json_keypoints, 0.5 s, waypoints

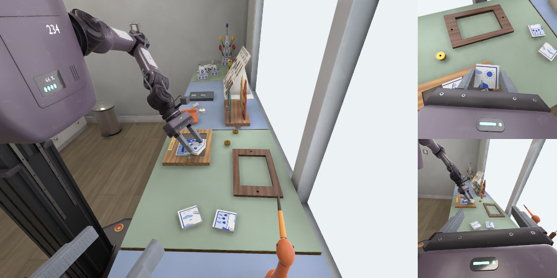R 364 -301 249, 33 94 -7, 91 -29 29, 110. L 396 164 77, 58 -29 -76, -44 -90 0, 56. Base. Camera 494 -423 482, -6 84 -54, 100 5 -4
{"right": {"points": [324.7, -414.6, 256.8, 304.6, -282.3, 230.0, 423.1, -320.6, 267.2]}, "left": {"points": [325.8, 198.4, 168.1, 378.9, 129.6, 77.1, 412.4, 197.5, 76.9]}, "base": [0.0, 0.0, 0.000]}

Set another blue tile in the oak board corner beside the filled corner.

{"right": {"points": [324.6, -414.8, 256.8, 304.5, -282.6, 229.9, 423.0, -320.9, 267.2]}, "left": {"points": [321.5, 199.6, 157.4, 396.2, 157.4, 66.7, 402.9, 225.9, 66.5]}, "base": [-0.2, 0.2, 0.000]}
